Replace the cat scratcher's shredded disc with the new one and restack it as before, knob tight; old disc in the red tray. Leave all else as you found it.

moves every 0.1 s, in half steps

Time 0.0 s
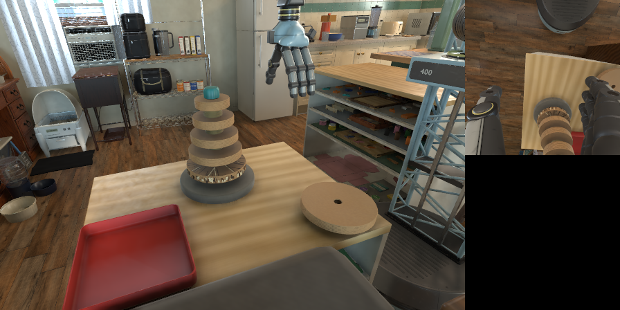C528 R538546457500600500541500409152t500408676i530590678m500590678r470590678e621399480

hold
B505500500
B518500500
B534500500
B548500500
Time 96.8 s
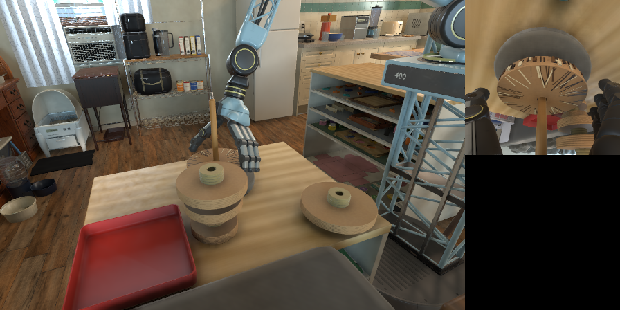C528 R486590416474590465579499439152t500390665i530607667m500608667r470607668e560433480

R487516486t500502501
R494506492t500507504i500496503m500495503r500495503
R499502498t500501501i500499501m500499500r500499500
Rm500501500
Ri500501499m500502499r500502499
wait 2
Rt500504503i500496503m500495503r500498502
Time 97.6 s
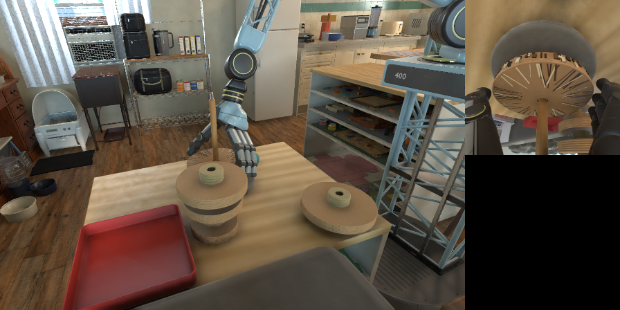C528 R485591414473590465579500439152t500392666i530605669m500606669r470606668e558435478

Rt500508505i500492505m500492505r500494504
Rt500511507i500489507m500489507r500491506
Rt500512507i500488507m500489507r500489507
Rt500511505i500490505m500489505r500488506
Rt500504501i500490503m500501499r500488504
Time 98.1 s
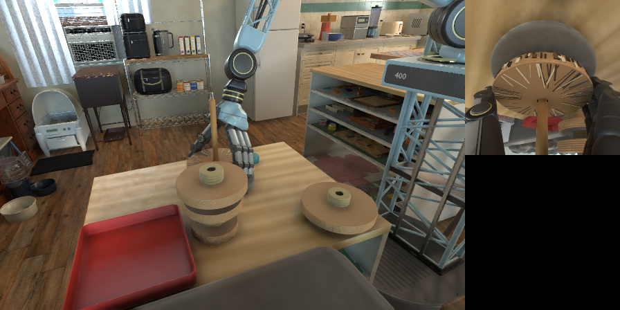C528 R485591414473590465579500439152t500403673i530592677m500596675r470594676e558435478

Rt500497498i500499500r500489502
Rt500495498i500498501m500501500r500498501
Rt500501501i500498502m500498502r500499502
Rt500507504i500493503m500495503r500495503
Rt500511505i500492503m500493503r500492503
Rt500509504
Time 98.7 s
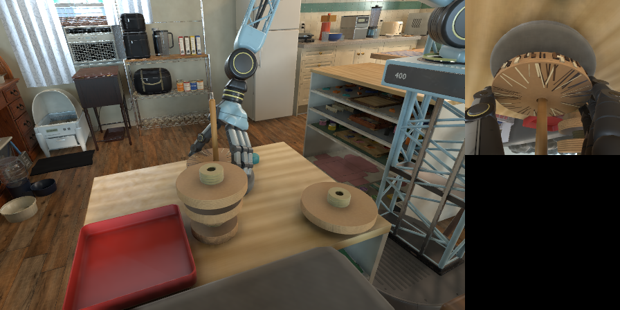C528 R485591414473590465579500439152t500402673i530588678m500595676r470588678e558435478

R498486499t500512506i500489502m500491504r500489502
R498460499
R498432499i500491502m500493503
R500414500i500493502r500491502
R499410502
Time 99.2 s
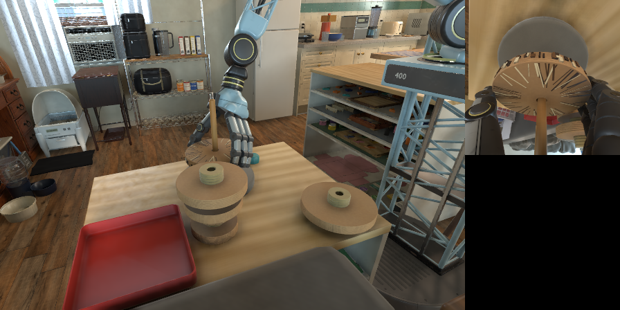C528 R485580414473590465579500438152t500402673i530585678m500593677r470586678e563427479

R498408499
R498408499e550446494
R498408499e550448492
R498408499e551452496
R498408499e550456500
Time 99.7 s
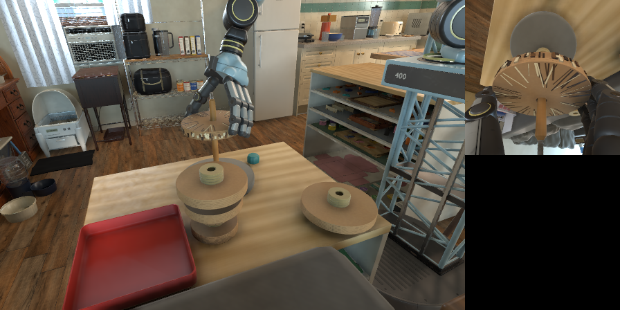C528 R485558414473590465579500439152t500402673i530585678m500593677r470586678e576414478

R498408499e551458498
R498410499e549460497
R499410498500498500500e547464497
R497410497501496498500e543468496
R489420480502492499500t500512505m500495502e524482488
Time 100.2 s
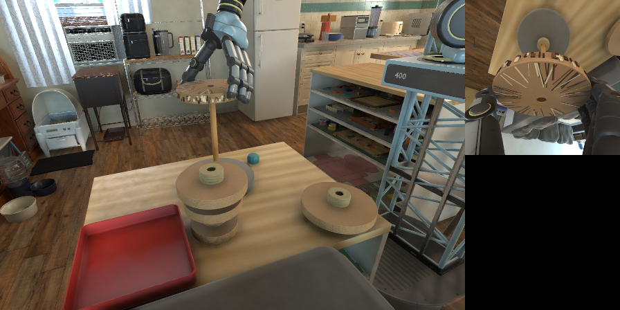C528 R485535413474590465580500439152t500402673i530585678m500593677r470586678e588404477

R474442461502490499500e497498480
R459474434502488499500
R447502416503488497500
R444522407504488499500
R442534406504488499500
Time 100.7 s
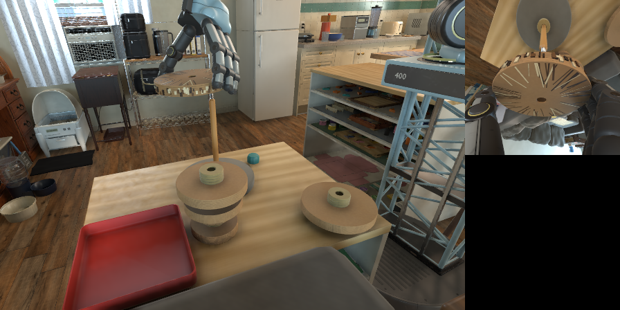C528 R475530397479591466585500448152t500402673i530585678m500593677r470586678e579409468

R443540409502488501500
R443542409502490501500
R443540409502490501500
R444538407504490501500t500511505i500493502r500490503
R443540409504490501500
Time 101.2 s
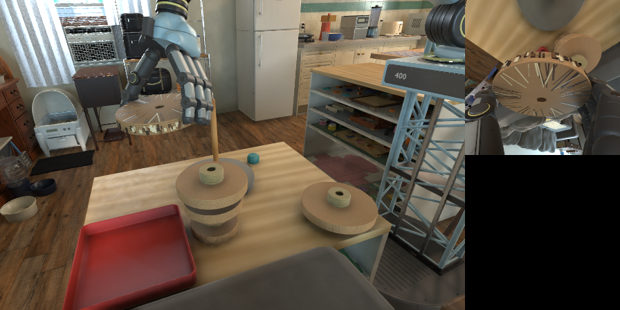C528 R461540374483593466590500456152t500402673i530585678m500593677r470586678e561426454

R443542409502490501500
R445544409502490501500
R446550414502488501500
R451562419502488501500
R456576429504488501500
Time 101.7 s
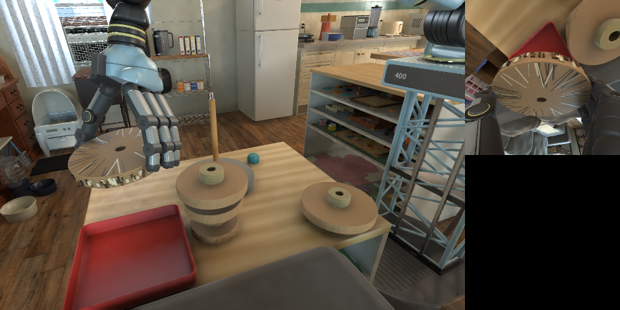C528 R447552352488594467594500466152t500402673i530585678m500593677r470586678e546449436

R464590444504488501500
R474600459502488501500
R484608477502488501500m500496502
R492610491502490501500
R499598496502492501500
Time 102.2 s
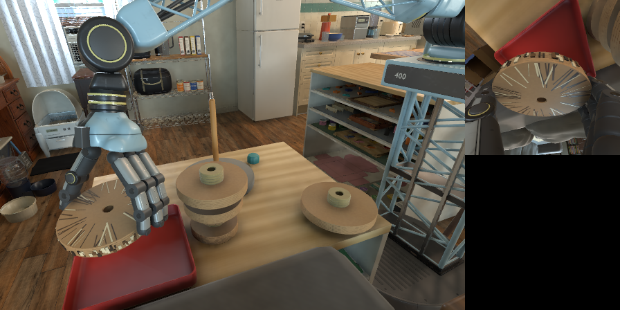C528 R441578343493595469597500476152t500402673i530585678m500593677r470586678e539475424

R499576502502494501500
R499546502502496501500
R499520502500498500500
R500506500
hold
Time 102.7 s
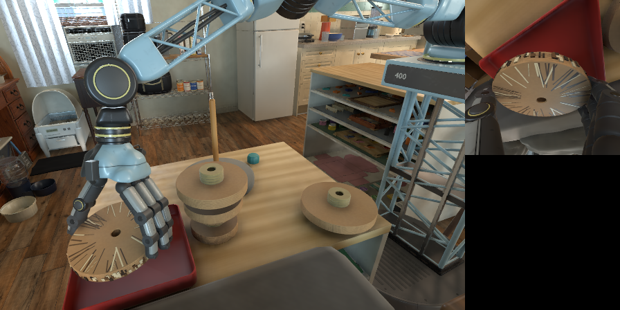C528 R441589343494595470598500479152t500402673i530585678m500593677r470586678e537483423

hold
hold
Rt500510504i500492502r500489503
R502500501
R515506506
R525512514i500493502m500497501
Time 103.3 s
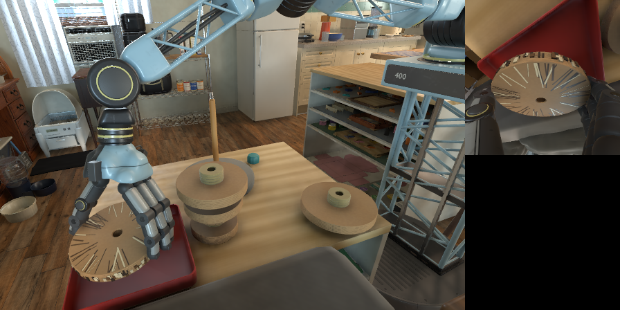C528 R443590343494595470598500479152t500402672i530584678m500593677r470585678e537482423

R523522515
R512530508
R504536501
R502536499
R502528501
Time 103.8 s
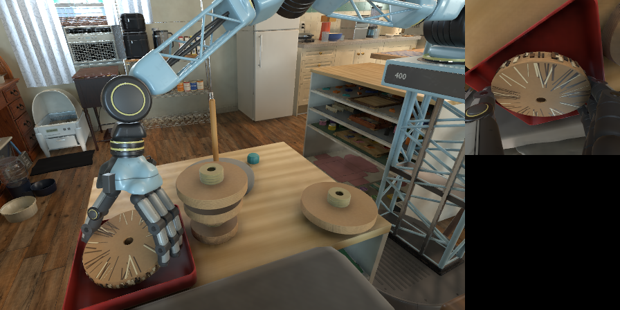C528 R445598345494595470598500479152t500402672i530584678m500592677r470585678e537482426

R502520501
R500508500
R500504500
hold
hold
R500504500t500508504i500495502m500499501r500492503
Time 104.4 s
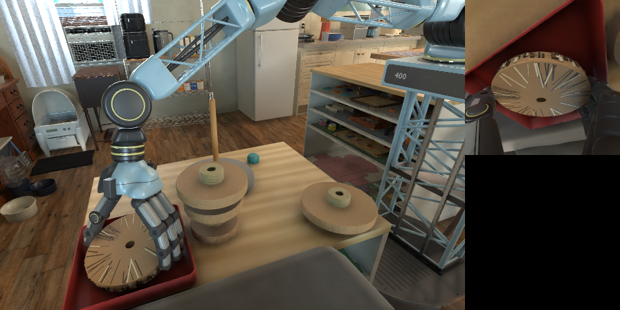C528 R445599345495595470598499479152t500402672i530584678m500593677r470585678e536485425

Rt500503502i500498501m500500501r500497501
Rt500499500i500501500m500500499r500501500
hold
Ri500501500m500500499r500501500
R502500501t500501500i500501500m500502499
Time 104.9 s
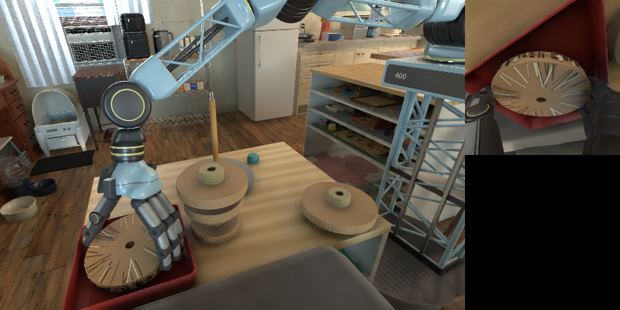C528 R445599345495595470598499479152t500399671i530586678m500593676r470587678e536485425

R502474501t500498499i500503500m500504498r500503500
R500442500t500496498i500509498m500508496r500509498
R500406500t500495496i500513494m500510493r500513494
R502390501499502502500t500497498i500511494m500509494
R500376500498504501500t500499499m500505497
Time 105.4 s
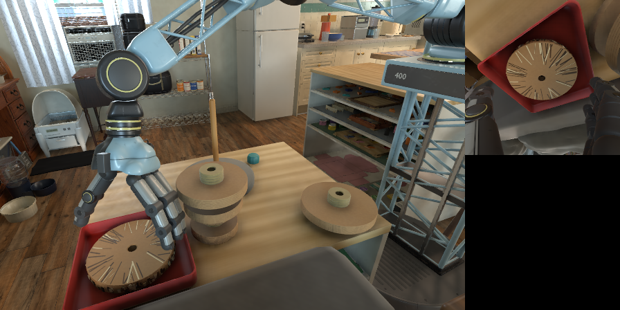C528 R446584345493595469598500479152t500396669i530599673m500603670r470599673e538473427

R500364500498504501500m500501499
R500360500498504499500t500501500m500499501
R502358499498504499500m500497502
R504360501498506499500
R510364503498506499500m500497502
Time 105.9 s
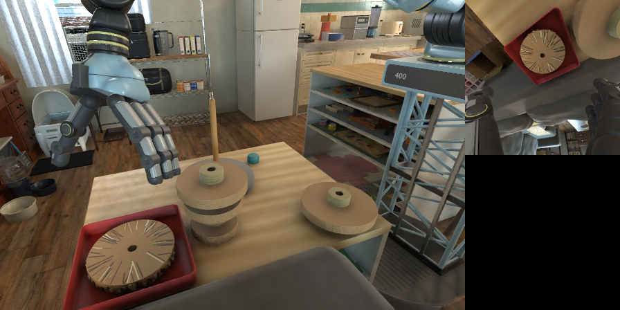C528 R446549345491594468597501474152t500396669i530602671m500603670r470601672e545454430

R527384508498504499500
R548412514496504501500t500500501m500499501
R574456524496506501500
R593490531498506501500
R607524533498504499500t500501500
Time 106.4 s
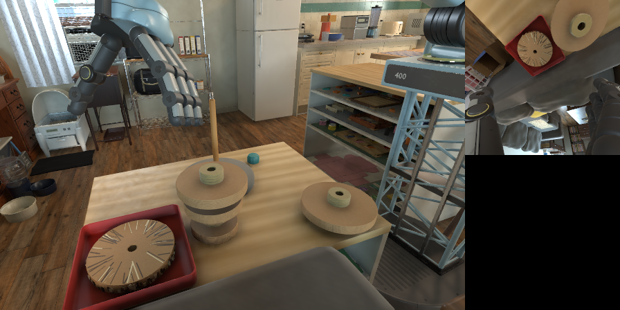C528 R460531349488593466595501470152t500395669i530602671m500602672r470601672e556432439

R613542533498504499500t500501500
R619554537498504499500e553436534
R622556538498504499500e552442528
R624558538498504499500e549450525
R624558540499504498500e546456522
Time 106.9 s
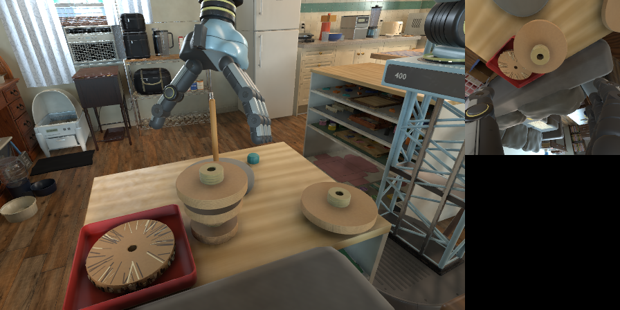C528 R489544358485592464594502466152t500397669i530602671m500601672r470601672e570415448

R624558538499504498500e541462518
R622558538498504499500e538466513
R622558538498504499500e535472508
R622558538498504499500e530476503
R624558538498504499500e526480497
